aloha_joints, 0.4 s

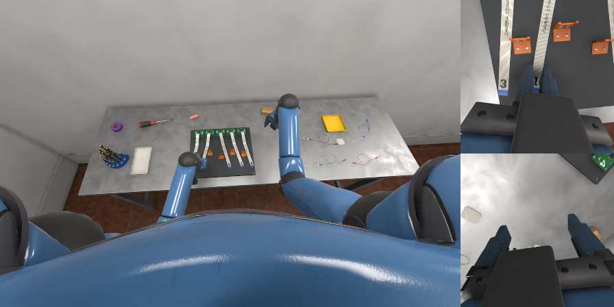R joints 5 19 87 0 -101 -137, 570 -260 127, 10 -1 -100, 75 66 7, 94. L joints -13 -8 101 1 -72 -1, 454 126 30, 35 -9 -93, -25 -97 0, 15. Torso joints 759. Camera 92 -4 864, 44 -3 -90, -6 -100 0
[-0.230, -0.142, 1.766, 0.009, -1.255, -0.022, 0.15, 0.092, 0.339, 1.525, 0.002, -1.765, -2.384, 1.00, 0.759]

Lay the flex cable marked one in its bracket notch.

[-0.235, -0.148, 1.966, 0.004, -1.447, -0.007, 0.15, 0.091, 0.339, 1.524, 0.002, -1.765, -2.384, 1.00, 0.759]
